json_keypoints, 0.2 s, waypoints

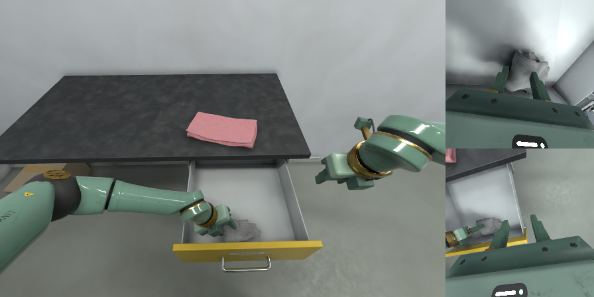R 404 -273 954, 29 1 -96, 2 -100 0, 45. L 364 -12 700, 1 -45 -89, 25 -86 44, 45. Base. Head 0 49. Camera 146 0 1366, 66 0 -75, 0 -100 0
{"right": {"points": [369.1, -274.5, 1069.1, 403.3, -241.1, 954.3, 404.5, -305.8, 954.1]}, "left": {"points": [362.5, 41.9, 807.3, 372.1, -40.2, 714.4, 356.1, 16.0, 685.8]}, "base": [0.0, 0.0, 0.000], "head": [0.002, 0.852]}

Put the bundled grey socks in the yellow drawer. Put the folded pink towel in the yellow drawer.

{"right": {"points": [368.9, -274.2, 1069.2, 403.2, -241.0, 954.4, 404.4, -305.5, 954.3]}, "left": {"points": [364.4, 54.8, 836.4, 373.2, -26.5, 742.7, 357.7, 30.0, 714.7]}, "base": [-0.1, -0.1, 0.000], "head": [0.003, 0.852]}
